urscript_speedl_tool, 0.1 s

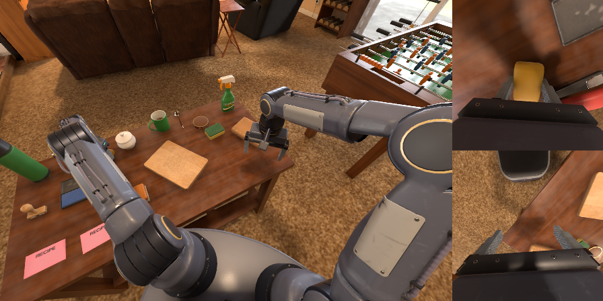R 132 530 380, 0 100 0, -96 0 28, 110. L -593 739 505, 0 100 0, -100 0 4, 56. Camera 766, 0 80 59, 100 0 0

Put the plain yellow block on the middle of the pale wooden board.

speedl(in_tool([0.000, 0.000, 0.000, 0.00, 0.00, 0.00]), a=5) # right
rq_move(0) # right
speedl(in_tool([0.007, -0.025, -0.192, 0.00, 0.00, 0.00]), a=5) # left
rq_move(139) # left
